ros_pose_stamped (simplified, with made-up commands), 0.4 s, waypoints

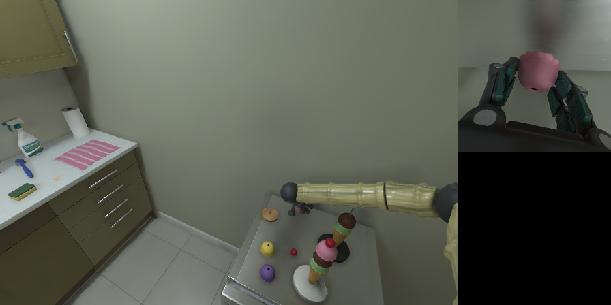R 837 -360 64, 40 -51 -77, 79 61 0, 59. Base. Camera 140 1 851, 83 2 -56, 2 -100 0
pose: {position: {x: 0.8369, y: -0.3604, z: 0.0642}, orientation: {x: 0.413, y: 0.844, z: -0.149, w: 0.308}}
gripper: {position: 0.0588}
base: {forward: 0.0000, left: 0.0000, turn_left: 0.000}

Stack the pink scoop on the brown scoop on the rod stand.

pose: {position: {x: 0.7709, y: -0.3939, z: 0.2117}, orientation: {x: 0.436, y: 0.832, z: -0.159, w: 0.302}}
gripper: {position: 0.0556}
